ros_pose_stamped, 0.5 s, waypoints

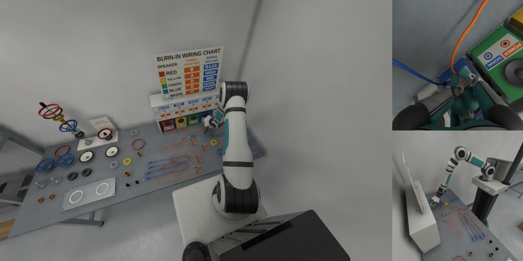R 700 -164 49, 69 7 -72, 73 -10 68, 19, tips 0 34 66, -12 14 89, 12 -3 141, -5 -3 139, 17 4 82. Base. Camera 11 162 918, 57 -20 -80, -33 -94 0
pose: {position: {x: 0.7000, y: -0.1637, z: 0.0490}, orientation: {x: 0.679, y: 0.633, z: 0.296, w: 0.225}}
gripper: {position: 0.0189}
thumb: {thumb_x: 0.0000, thumb_y: 0.0342, thumb_z: 0.0655}
index: {index_x: -0.0121, index_y: 0.0138, index_z: 0.0891}
middle: {middle_x: 0.0121, middle_y: -0.0034, middle_z: 0.1405}
ring: {ring_x: -0.0049, ring_y: -0.0027, ring_z: 0.1392}
little: {little_x: 0.0167, little_y: 0.0044, little_z: 0.0816}
base: {forward: 0.0000, left: 0.0000, turn_left: 0.000}

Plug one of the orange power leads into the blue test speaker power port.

pose: {position: {x: 0.6916, y: -0.1651, z: 0.0470}, orientation: {x: 0.678, y: 0.631, z: 0.299, w: 0.230}}
gripper: {position: 0.0050}
thumb: {thumb_x: 0.0000, thumb_y: 0.0309, thumb_z: 0.0951}
index: {index_x: 0.0059, index_y: -0.0021, index_z: 0.0236}
middle: {middle_x: 0.0049, middle_y: 0.0090, middle_z: 0.1445}
ring: {ring_x: 0.0017, ring_y: 0.0036, ring_z: 0.1400}
little: {little_x: -0.0047, little_y: 0.0048, little_z: 0.0195}
base: {forward: -0.0001, left: 0.0000, turn_left: 0.000}
